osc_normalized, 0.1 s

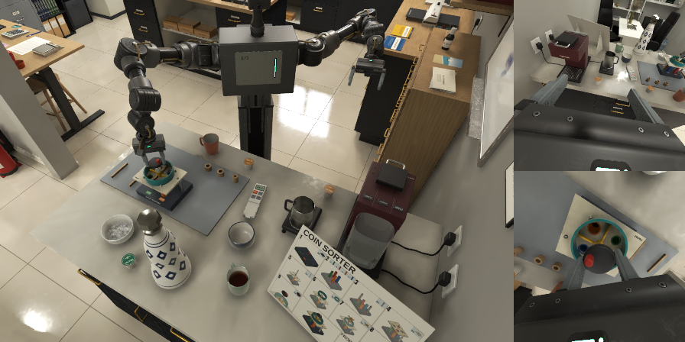R 569 -446 196, 1 0 -100, 15 -99 0, 52. L 338 432 362, 84 -41 -36, -46 -88 -8, 110. Base. Camera 1453 -108 1090, -67 5 -74, 8 100 0

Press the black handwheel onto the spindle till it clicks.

[0.002, -0.001, -0.014, 0.000, 0.000, 0.000, 0.23, 0.000, 0.000, 0.000, 0.000, 0.000, 0.000, -1.00, 0.000, 0.000, 0.000]
